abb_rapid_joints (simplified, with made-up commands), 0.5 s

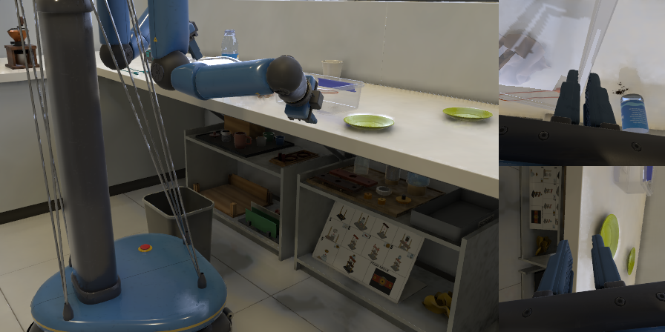R joints 67 -9 108 59 -104 3, 356 -389 821, 71 46 -53, 44 29 85, 26. L joints 32 -10 136 15 -101 -26, 399 352 884, 47 0 -88, 0 100 0, 12. Torso joints 622. Base. Camera -379 -1305 1091, 49 81 -33, 86 -52 0
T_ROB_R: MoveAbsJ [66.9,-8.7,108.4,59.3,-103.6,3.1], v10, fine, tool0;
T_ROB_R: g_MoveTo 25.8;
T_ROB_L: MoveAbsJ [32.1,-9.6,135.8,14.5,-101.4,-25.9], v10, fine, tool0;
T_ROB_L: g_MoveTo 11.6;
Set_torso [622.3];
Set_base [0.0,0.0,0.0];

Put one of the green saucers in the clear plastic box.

T_ROB_R: MoveAbsJ [67.0,-9.0,108.9,59.3,-103.7,3.1], v300, fine, tool0;
T_ROB_L: MoveAbsJ [32.7,-9.6,135.8,14.9,-101.5,-26.2], v150, fine, tool0;
T_ROB_L: g_MoveTo 0.0;
Set_base [81.2,-61.6,3.5];
